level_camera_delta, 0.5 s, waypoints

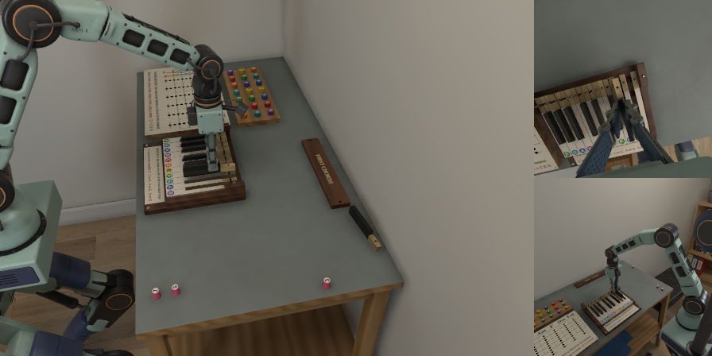R -152 745 919, -3 100 -1, 21 0 -98, 10. Base. Camera 839, -1 66 75, 100 1 0

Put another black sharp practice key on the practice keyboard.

R501509500500500500490 B500500500
